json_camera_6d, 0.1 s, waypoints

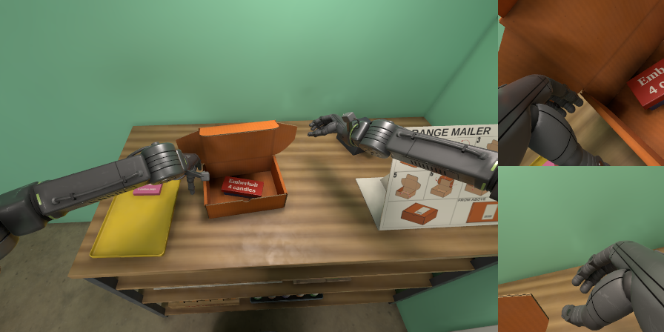R 191 -109 679, -77 17 62, 33 -71 61, 24, tips 13 21 105, 18 58 105, 4 57 105, -10 58 102, -23 60 92. L -154 36 648, 1 65 76, -5 76 -64, 72, tips 13 3 105, 17 -81 106, 3 -81 105, -11 -82 102, -23 -82 89. Base. Head -3 49. Camera 631, 0 -65 -76
{"right": {"position": [0.191, -0.109, 0.679], "rotation": [-0.545, -0.679, -0.492, 0.335, -0.714, 0.615], "gripper": 0.024, "thumb": [0.013, 0.021, 0.105], "index": [0.018, 0.058, 0.105], "middle": [0.004, 0.057, 0.105], "ring": [-0.010, 0.058, 0.102], "little": [-0.023, 0.060, 0.092]}, "left": {"position": [-0.154, 0.036, 0.648], "rotation": [0.999, 0.031, -0.034, -0.046, 0.764, -0.644], "gripper": 0.072, "thumb": [0.013, 0.003, 0.105], "index": [0.017, -0.081, 0.106], "middle": [0.003, -0.081, 0.105], "ring": [-0.011, -0.082, 0.102], "little": [-0.023, -0.082, 0.089]}, "base": [0.000, 0.000, 0.000], "head": [-0.052, 0.861]}

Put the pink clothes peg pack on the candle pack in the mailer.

{"right": {"position": [0.191, -0.109, 0.680], "rotation": [-0.546, -0.679, -0.491, 0.335, -0.714, 0.615], "gripper": 0.023, "thumb": [0.013, 0.020, 0.104], "index": [0.018, 0.057, 0.105], "middle": [0.004, 0.057, 0.105], "ring": [-0.010, 0.058, 0.102], "little": [-0.023, 0.059, 0.092]}, "left": {"position": [-0.242, 0.032, 0.650], "rotation": [1.000, -0.005, 0.000, 0.004, 0.758, -0.652], "gripper": 0.072, "thumb": [0.012, 0.003, 0.105], "index": [0.017, -0.081, 0.106], "middle": [0.003, -0.082, 0.105], "ring": [-0.011, -0.082, 0.102], "little": [-0.023, -0.082, 0.089]}, "base": [0.001, 0.000, 0.000], "head": [-0.045, 0.861]}
